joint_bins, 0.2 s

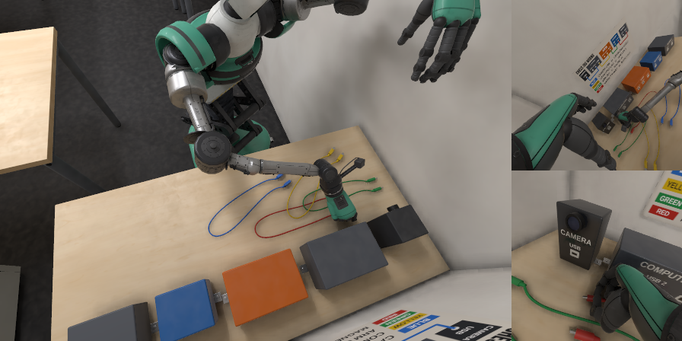R joints 94 33 -91 76 -137 54 -84, 737 -127 747, 21 32 -92, 88 -47 4, 0, tips 17 40 105, 20 50 107, 7 44 69, -10 41 61, -21 40 55. L joints 130 5 -46 46 81 -97 -5, 594 -11 1220, 4 -7 -100, -61 78 -8, 96, tips 15 12 123, 21 -106 124, 4 -106 125, -13 -107 122, -28 -104 102. Torso joints 129. Base. Camera 616 -536 1516, -25 37 -90, 75 66 6

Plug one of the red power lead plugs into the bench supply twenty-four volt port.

128 131 128 130 132 123 120 0 127 119 130 126 138 130 128 128 131 127 128 131 128 127 131 128 128 128 128 128 128 128 255 128 128 128 128 128 128 128 128 128 128 128 128 128 128 128 128 128 128 128
